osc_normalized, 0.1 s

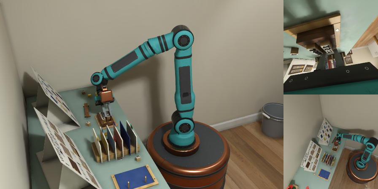R 572 -42 46, 7 72 -69, -100 9 0, 22. Camera 983 1247 960, -38 -78 -50, -90 44 -1

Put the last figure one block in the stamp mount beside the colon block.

[0.000, -0.005, 0.040, 0.000, 0.000, 0.000, 0.60]
